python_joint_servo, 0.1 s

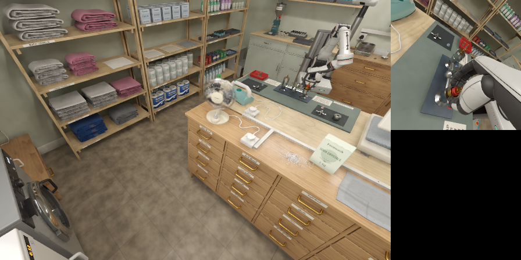R joints -2 22 86 -68 115 89, 577 -103 985, -1 1 -100, -53 -85 -1, 34, tips 21 39 176, 34 94 178, 9 94 178, -13 56 87, -31 55 80. Torso joints 436. Base. Camera 2167 -426 1662, -69 -29 -66, -40 91 2
arm.servo_j([-0.032, 0.384, 1.508, -1.181, 2.013, 1.561])
arm.gripper.move(0.034)
arm.move_thumb(0.021, 0.039, 0.176)
arm.move_index(0.034, 0.094, 0.178)
arm.move_middle(0.009, 0.094, 0.178)
arm.move_ring(-0.013, 0.056, 0.087)
arm.move_little(-0.031, 0.055, 0.080)
torso.move(0.436)
base.move(0.000, 0.000, 0.000)

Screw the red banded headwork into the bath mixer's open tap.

arm.servo_j([-0.064, 0.215, 1.737, -1.141, 1.637, 1.450])
arm.gripper.move(0.035)
arm.move_thumb(0.021, 0.038, 0.176)
arm.move_ring(-0.014, 0.057, 0.092)
arm.move_little(-0.030, 0.055, 0.083)
